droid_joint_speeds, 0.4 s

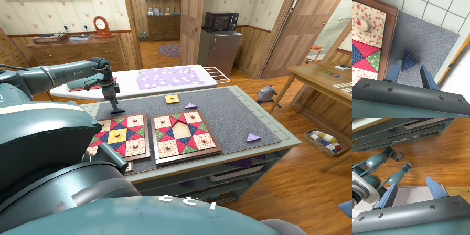R joints 110 52 -102 113 -64 88 4, 374 -184 175, -19 13 -97, 81 -55 -23, 75. L joints 94 94 -104 78 -88 80 -50, 325 642 48, 0 0 -100, 55 84 0, 49. Torso joints 397. Base. Head 38 43. Camera 94 52 470, 57 46 -68, 62 -78 0

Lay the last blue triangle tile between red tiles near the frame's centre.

[0.00, 0.00, 0.00, 0.00, 0.00, 0.00, 0.00, 0.32, -0.05, -0.01, -0.04, 0.00, 0.03, -0.09, 0.02, 0.56, 0.000, 0.000, 0.000, 0.000, 0.00, 0.00]
